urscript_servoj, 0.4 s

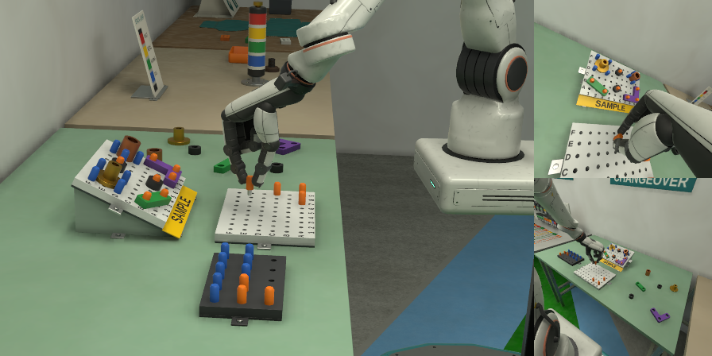R joints -39 17 112 -63 59 89, 559 251 96, -1 0 -100, 83 -56 -1, 0, tips 21 51 177, 23 81 178, 9 64 90, -14 60 80, -31 59 72. Torso joints 470. Camera 595 1799 591, -4 -95 -31, -100 3 3
servoj([-0.6815, 0.3018, 1.9469, -1.1065, 1.0283, 1.5466])
rq_move(254)
set_thumb([0.021, 0.051, 0.177])
set_index([0.023, 0.081, 0.178])
set_middle([0.009, 0.064, 0.090])
set_ring([-0.014, 0.060, 0.080])
set_little([-0.031, 0.059, 0.072])
set_torso([0.470])

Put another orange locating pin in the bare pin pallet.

servoj([-0.6424, 0.3282, 2.0081, -1.1566, 0.9429, 1.6397])
rq_move(255)
set_thumb([0.023, 0.060, 0.174])
set_index([0.023, 0.073, 0.176])
set_middle([0.009, 0.063, 0.090])
set_ring([-0.014, 0.060, 0.079])
set_little([-0.031, 0.059, 0.073])
